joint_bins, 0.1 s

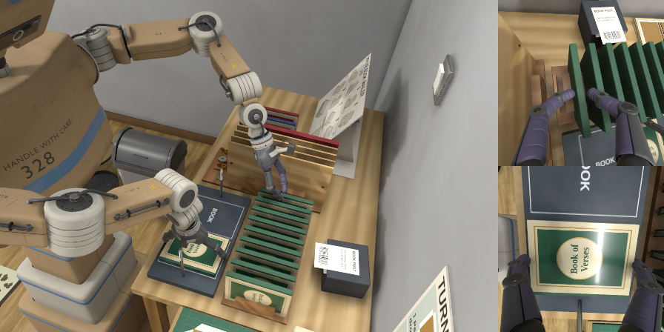R joints 86 -13 -107 56 -62 9 159, 404 45 33, -2 22 -98, 100 4 -1, 126, tips 0 -84 140, 0 85 139. L joints 102 35 -118 84 -39 -5 -131, 584 242 134, 51 -22 -83, -9 -97 21, 20, tips 0 19 146, 0 -18 147. Torso joints 507. Base. Camera 680 -473 914, -19 69 -69, 94 32 6

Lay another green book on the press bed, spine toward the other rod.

128 128 128 128 128 128 128 255 128 122 126 128 138 125 126 126 128 124 129 129 127 20 128 128 128 128 128 128 128 128 128 128
